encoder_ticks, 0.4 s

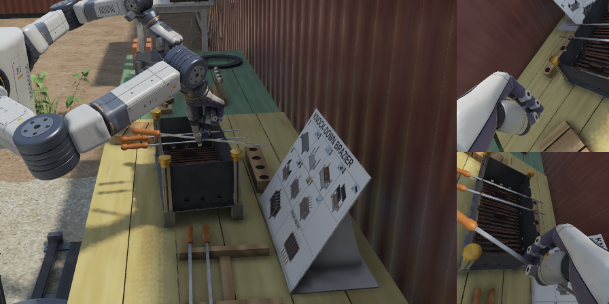R joints 81 55 -65 90 103 -76 -30, 575 -241 254, 0 0 -100, 43 90 0, 3, tips 15 38 125, 24 56 126, 6 56 126, -10 42 58, -22 42 52. L joints 119 73 -103 112 93 -64 16, 520 302 293, 0 0 -100, -91 42 0, 0, tips 14 -43 122, 23 -49 125, 5 -51 125, -10 -42 60, -21 -40 55. Torso joints 654. Base. Camera 501 -1454 732, 11 91 -39, 99 -12 -2
2974,2674,1312,3077,3225,1183,1702,3,15,38,125,24,56,126,6,56,126,-10,42,58,-22,42,52,3397,2877,875,3324,3112,1319,2229,0,14,-43,122,23,-49,125,5,-51,125,-10,-42,60,-21,-40,55,654,0,0,2048

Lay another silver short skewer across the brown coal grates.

2956,2582,1311,3044,3269,1136,1563,0,15,47,122,23,51,124,6,52,124,-10,43,57,-21,41,53,3397,2878,875,3324,3112,1319,2229,0,14,-43,122,23,-49,125,5,-49,125,-10,-42,60,-21,-40,54,654,0,0,2048
